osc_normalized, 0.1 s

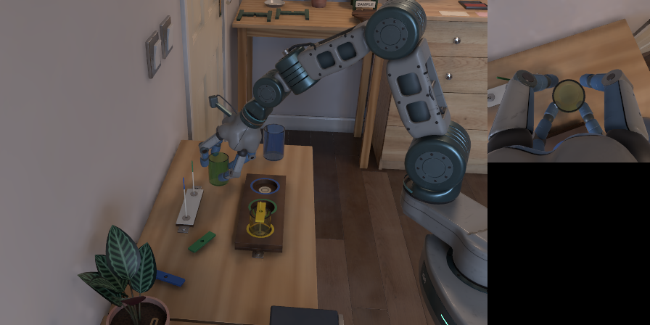R 570 -383 55, 46 -24 -86, -86 -35 -37, 58, tips 0 -38 158, 39 0 157, 0 39 158, -39 0 158. Base. Camera 571 705 714, -5 -85 -52, -100 5 0

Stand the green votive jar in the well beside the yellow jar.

[0.000, 0.000, 0.000, 0.000, 0.000, 0.000, 0.52, 0.000, -0.008, 0.001, 0.000, 0.000, 0.000, 0.000, 0.000, 0.000, 0.000, 0.000, 0.000, 0.000, 0.000, 0.000]
